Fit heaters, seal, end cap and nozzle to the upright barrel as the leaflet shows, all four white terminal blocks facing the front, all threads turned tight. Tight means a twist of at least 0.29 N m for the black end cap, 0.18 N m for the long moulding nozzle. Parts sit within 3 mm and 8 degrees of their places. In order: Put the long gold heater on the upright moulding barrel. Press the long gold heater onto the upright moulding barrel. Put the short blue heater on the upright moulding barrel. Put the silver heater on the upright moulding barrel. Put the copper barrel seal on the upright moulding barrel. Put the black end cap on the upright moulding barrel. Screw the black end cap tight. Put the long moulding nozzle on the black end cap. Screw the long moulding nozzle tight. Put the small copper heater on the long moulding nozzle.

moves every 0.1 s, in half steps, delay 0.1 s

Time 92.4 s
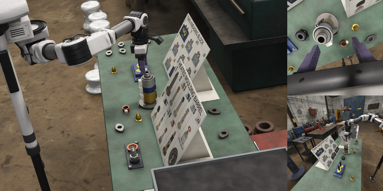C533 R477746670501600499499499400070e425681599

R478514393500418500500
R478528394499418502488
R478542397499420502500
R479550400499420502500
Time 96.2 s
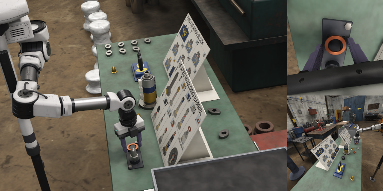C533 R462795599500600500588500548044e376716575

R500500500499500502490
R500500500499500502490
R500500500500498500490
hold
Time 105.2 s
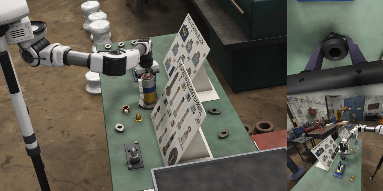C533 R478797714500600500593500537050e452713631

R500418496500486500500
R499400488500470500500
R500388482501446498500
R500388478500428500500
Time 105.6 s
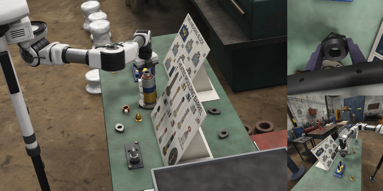C533 R478783713500600500589500546050e451706628

R500390473500416500500
R500392469500410500500
R500400460500408500500
R500410451498406499500
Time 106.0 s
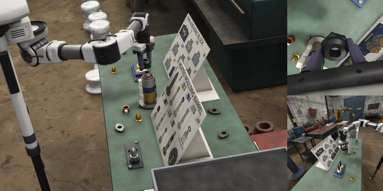C533 R478760708500600501549499587050e447695622

R502434434498406499500
R504460417500408500500
R507486407500412500500
R505506411500420500500
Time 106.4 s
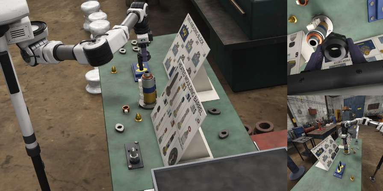C533 R479745692500600500475500597050e438693609

R503524441500438500500
R500534473500460500500
R501526494498480499500
hold
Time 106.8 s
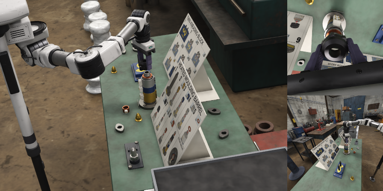C533 R479751682500600500440500580050e434698603

hold
hold
R502506501
R504516502
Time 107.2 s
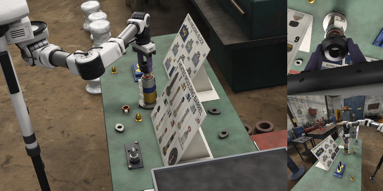C533 R479751682500600500439500579050e434698603

R504520502
R502516501
R500516500
R501514498501508498500
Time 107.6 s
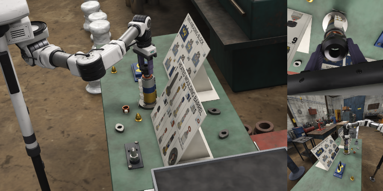C533 R480756682500600500439500579050e434701603

R501508498501544498500
R503504499500584500500
R503504499502606501500
R503504499502610501500
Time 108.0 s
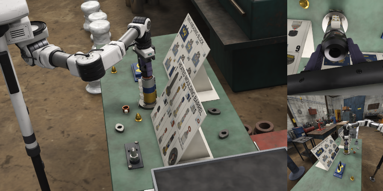C533 R480757682501600500475501597050e434699603

R501504498502610501500e498498499
R501504498502610501500
R501504498502610501500
R501504498502610501500
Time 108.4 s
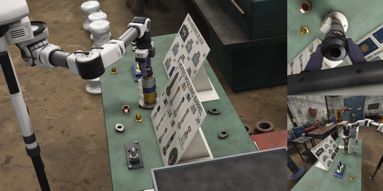C533 R480757682501600499542500591050e434698603

R501504498502610501500
R501504498503610499500
R501504498503610499500e496494498
R500504500503612499500
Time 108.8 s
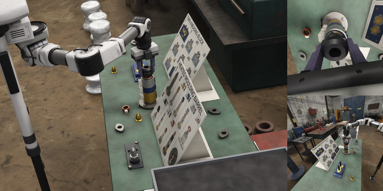C533 R480757682501600499594500534050e434695604

R500504500503612499500
R500504500502610501500
R500504500500610500500
R500504500500610500500
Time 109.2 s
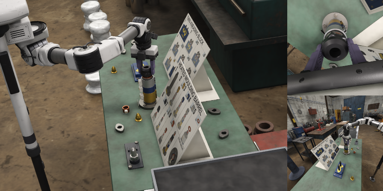C533 R480757682501600500590499457050e433692604

R500504500502610501500e499490502
R500504500502610501500
R502504501502610501500
R502504501502610501500
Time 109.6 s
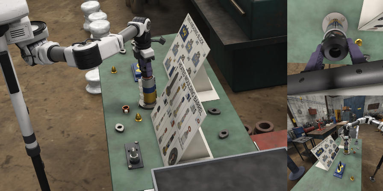C533 R480757682501600499523499403050e433687605

R502504501502610501500
R501504503502610501500
R501504503503610499500e496486503
R502504501503610499500
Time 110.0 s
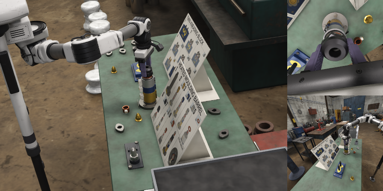C533 R480757682501600499448499415050e432683606

R502504501503610499500
R502504501503610499500
R503504504503610499500
R503504504503604499500
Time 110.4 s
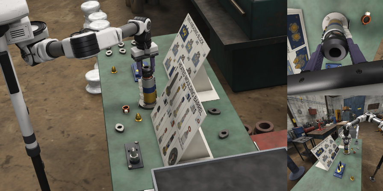C533 R480757682500600499405500468050e432679608

R502504501503568499500
hold
hold
R501504503
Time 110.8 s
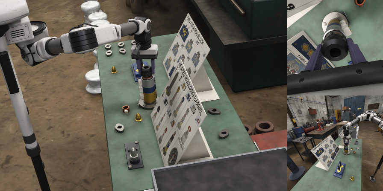C533 R480757682500600499401500516050e431675609

R501506503501500498514
hold
hold
hold
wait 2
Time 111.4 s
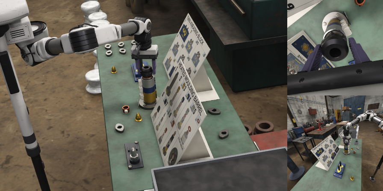C533 R480758682501600500401501516064e431675609

R500500500500494500500
R501498498500456500500
R501498498500416500500e504528488
R500498500500394500500
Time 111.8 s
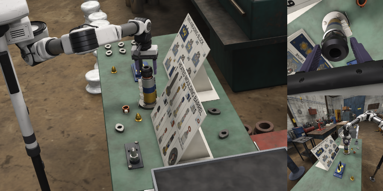C533 R480758682501600500400501495064e431678608

R500500500500390500500
R500500500499388497500
R501500498499388497500
R500498500500390500500
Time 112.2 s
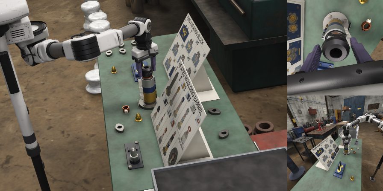C533 R480758682501600500434501425064e432684606

R500498500500390500500
R500500500498390499500
R498500499498390499500
R500498500500388500500
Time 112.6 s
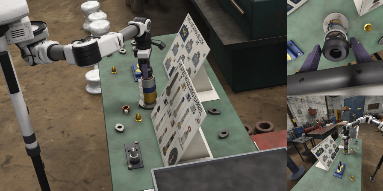C533 R480757682501600500508500400064e433688605

R501498498500388500500
R500498500500390500500
R498500499500390500500
R500500500499390497500
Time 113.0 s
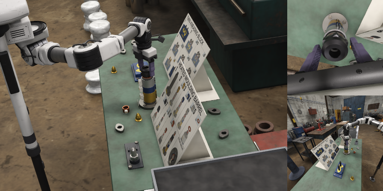C533 R480757682500600500577500437064e433692604

R500500500501390498500
R500498500500388500500
R500498500498388499500
R500500500498390499500
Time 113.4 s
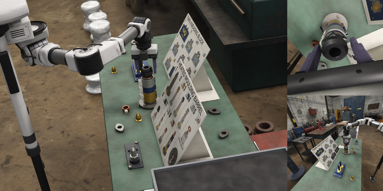C533 R480757682501600500600499502064e433694603

R500502500500390500500
R500500500500390500500
R500500500498390499500
R500500500498388499500
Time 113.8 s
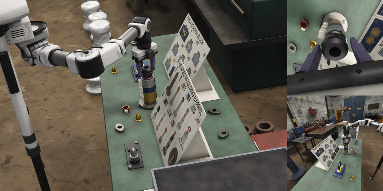C533 R480757682501600500568499573064e434697603

R500500500500388500500
R500500500500390500500
R500500500500398500500
R500500500500434500500
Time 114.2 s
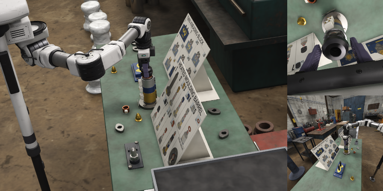C533 R480757682501600500494500600064e434700603

R500500500500474500500
hold
R500500500498500499460
R500500500498500499460
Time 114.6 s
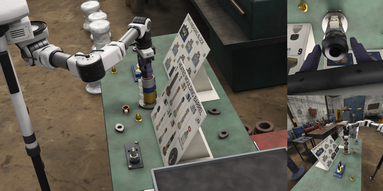C533 R480757682500600500465500594064e434701603

R500500500500500500460
R500500500500500500460
R501500498500502500460
R501500498500502500490
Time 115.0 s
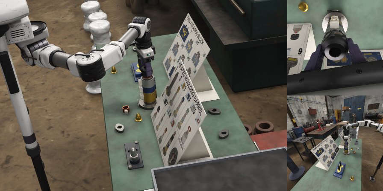C533 R480757682501600500465501594050e434700603

R501500498500508500490
R500500500500544500490
R500500500502586501500
R500500500502606501500e498496499
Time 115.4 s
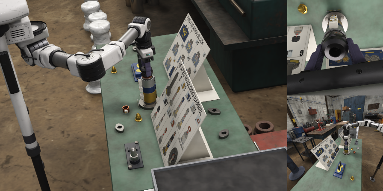C533 R480757682501600500486501599050e434699603

R500500500502610501500
R500500500502610501500
R500500500502612501500
R500500500502612501500
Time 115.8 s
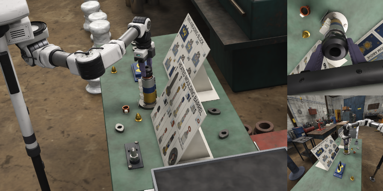C533 R480757682501600499561500579050e434697604

R500500500503612499500
R500500500503610499500e496492498
R500500500503610499500
R502500501503610499500
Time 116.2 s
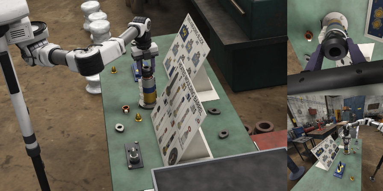C533 R480757682501600499598500521050e434695604

R502500501503612499500
R502500501503612499500
R502500501500610500500e499488502
R502500501500610500500
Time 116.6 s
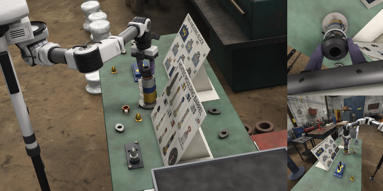C533 R480757682501600500582499443050e433692604

R502500501502612501500
R502500501502612501500
R502500501502610501500
R502500501502610501500
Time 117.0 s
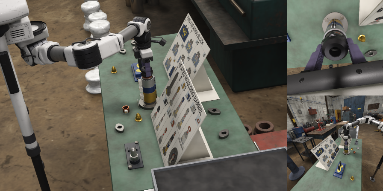C533 R480757682501600499516499401050e433688605

R502500501502610501500e496484503
R502500501503612499500
R502500501503612499500
R502500501503610499500
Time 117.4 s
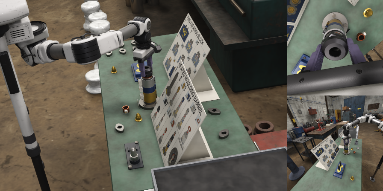C533 R480757682501600499440500420050e432683606

R502500501503610499500
R502500501503612499500e494478504
R502500501503604499500
R502500501501566498500
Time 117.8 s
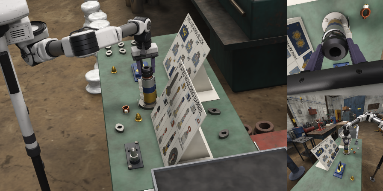C533 R480757682500600499401500488050e431678608

hold
R502500501501504498500
hold
R502500501501500498514
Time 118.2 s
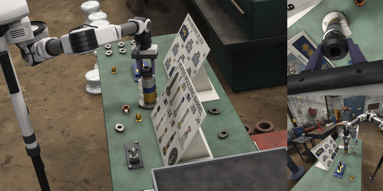C533 R480757682500600500401500517050e431676608

hold
hold
hold
R498500499500492500500
R498500499500456500500
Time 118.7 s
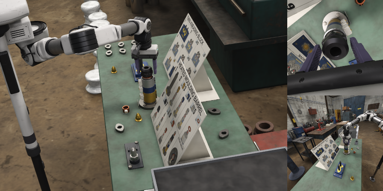C533 R480757682501600500401501517064e431676608

R500500500500414500500
R500500500500394500500
R500500500498390499500
R500500500498390499500
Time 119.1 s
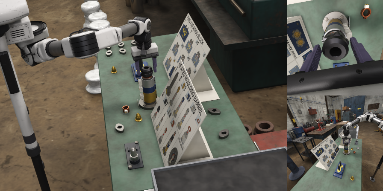C533 R480757682501600500406501467064e431680607

R500500500498388499500
R500500500500388500500
R501502498500390500500
R501500498500390500500
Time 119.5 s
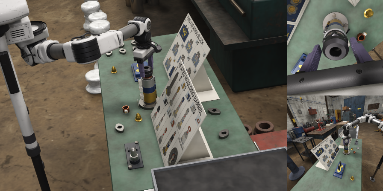C533 R480757682501600500469500405064e432686605

R500500500501390498500
R500500500501390498500
R500500500498388499500
R500500500498388499500
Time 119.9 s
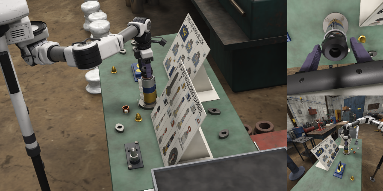C533 R480757682501600500537500407064e433689604

R499500502500390500500
R498500499500390500500
R500500500500390500500
R500500500498388499500
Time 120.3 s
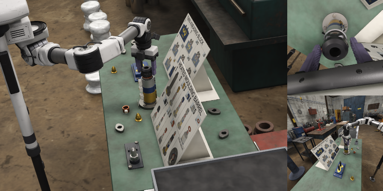C533 R480757682501600500593499462064e433693604

R500500500498388499500
R500502500500390500500
R500502500500390500500
R501500498500390500500
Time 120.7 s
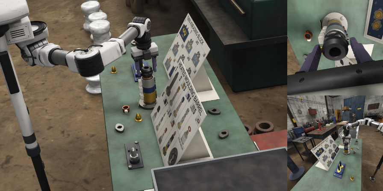C533 R480757682501600500591499541064e434696603

R500498500500390500500
R500500500500390500500
R500500500498388499500
R500500500498388499500
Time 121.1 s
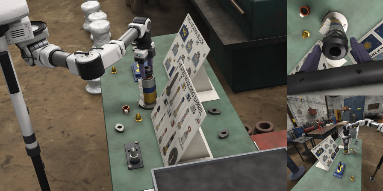C533 R480757682501600500524500597064e434699603

R500500500500396500500
R500500500500434500500
hold
R500500500500496500500
